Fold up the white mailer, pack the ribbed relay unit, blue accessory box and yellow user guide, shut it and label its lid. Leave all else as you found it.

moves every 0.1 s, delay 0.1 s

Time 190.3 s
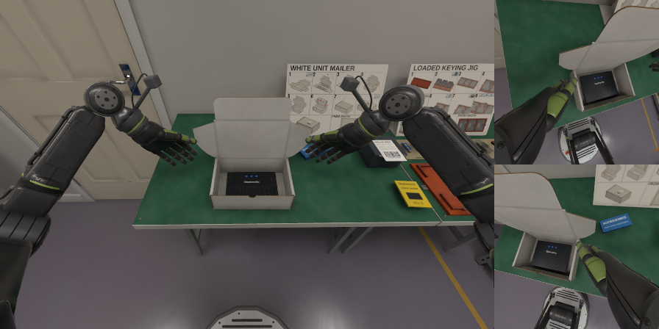C547 R556601343451578462505546589030t556604574i527643597m504653601r483642601l460623585e620580282 L459599341554567448494442419030t555396574i527357597m504346601r482355598l460378586e399585285 E500547

R526513502527490480500 L461509502520514512500
R526513502527490480500 L461509502519514512500
R526514502528491480500 L461509502519514512500
R526514502528491480500 L461509502519514511500
R524514505526489482500 L461509501519515511500
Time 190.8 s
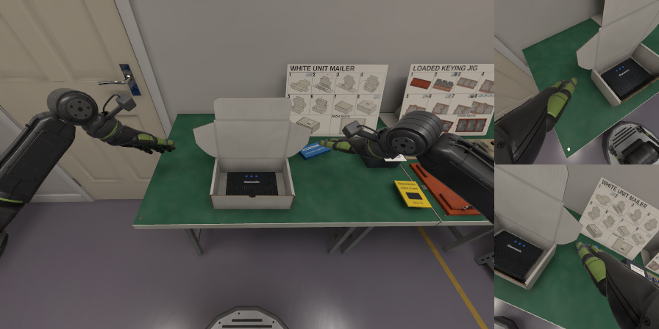C547 R570609346485599499496500600030t556604574i527643597m504653601r483642601l460623585e631577267 L439605343527589465482469407030t555396574i527357597m504347602r482355598l460378586e389582274 E500547

R518511520519485488500 L460510501520515512500
R511509536511481494500 L460510502520514512500
R506508548506479498500 L460510502519514512500
R503507548504480500500 L464510502517513510500
R502503529502488501500 L479505500511508506500
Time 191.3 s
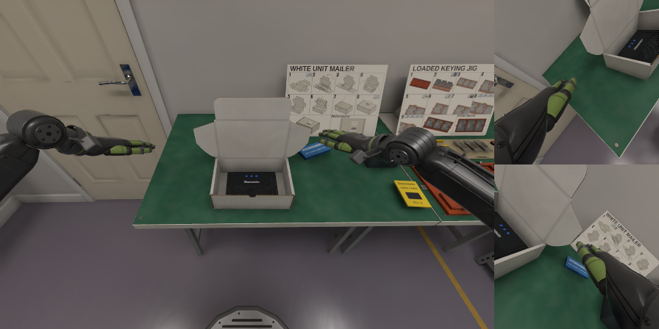C547 R576615366493598517462481591030t556604574i527643597m504653601r483642601l460623585e628579271 L416611346501600495461496408030t555396574i527357597m504347602r482355598l460378586e379578257 E500547

R500499509
L501498498
hold
L500499499
hold
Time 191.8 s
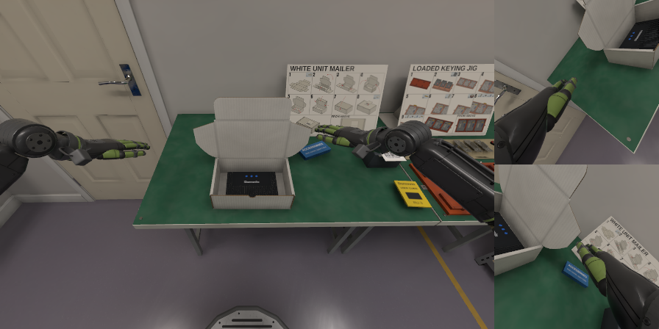C547 R576615368492598518459481589030t556604574i527643597m504653601r483642601l460623585e627580273 L415612346499600498459498409030t555396574i527357597m504347602r482355598l460378586e379577255 E500547

hold
hold
R500499499r500501499l500501498
Rt504498501i500498502m500499501
Rt520479513i498490511m500492508r500497503
Rt520450532i496481518m500482515r502489510l502498502
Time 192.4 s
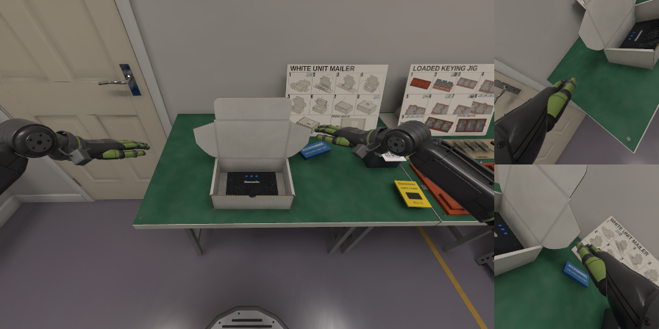C547 R576615368492598518459481589032t563599577i526640600m504651604r483642601l460622586e627580273 L415612346499600498459498409030t555396574i527357597m504347602r482355598l460378586e379577255 E500547

Rt496423545i495473521m500466520r503476516l505493508
Rt452411537i496474516m500464515r504472516l509486513
Rt443432518i498481509m500475508r503482509l508490509
Rt462464503m500487502r502488505
Rt485484497l503495504
